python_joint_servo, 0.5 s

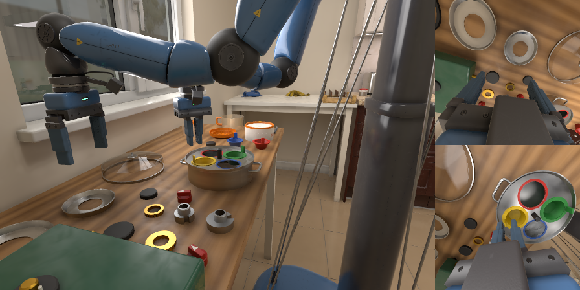R joints -39 11 94 0 -105 92, 409 53 125, 0 0 -100, -80 -60 0, 17. L joints 7 25 80 0 -105 -7, 583 277 164, 0 0 -100, 0 -100 0, 94. Torso joints 837. Base. Camera 201 692 322, 20 -93 -30, -98 -21 -3
right.servo_j([-0.681, 0.193, 1.641, 0.000, -1.832, 1.604])
right.gripper.move(0.017)
left.servo_j([0.117, 0.444, 1.396, 0.001, -1.840, -0.117])
left.gripper.move(0.094)
torso.move(0.837)
base.move(0.000, 0.000, 0.000)

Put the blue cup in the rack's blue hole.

right.servo_j([-0.684, 0.191, 1.645, -0.001, -1.833, 1.606])
left.servo_j([0.119, 0.441, 1.401, 0.001, -1.841, -0.119])
base.move(-0.019, -0.014, -0.240)
